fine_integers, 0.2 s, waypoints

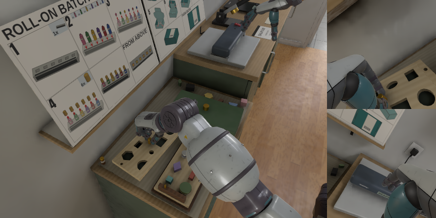R 632 -346 283, 4 0 -100, 100 -2 4, 119, tips 21 -14 152, 30 130 154, 6 130 155. L 734 321 105, 6 2 -100, -99 -12 -7, 0, tips 21 -43 153, 24 -71 155, 9 -54 82. Camera 357 695 783, 45 -55 -70, -79 -62 -2
63176,-34593,28330,22218,21880,425,11900,2134,-1358,15191,2993,12961,15359,577,13029,15450,73389,32118,10537,-23092,20463,-574,0,2087,-4323,15281,2443,-7104,15486,878,-5422,8188

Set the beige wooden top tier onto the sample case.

63127,-34606,28338,22214,21874,417,11900,2125,-1353,15192,2996,12954,15362,572,13023,15453,68846,31913,13131,-22948,20339,-545,55,2371,-5982,14729,2736,-5321,14828,878,-5471,7951
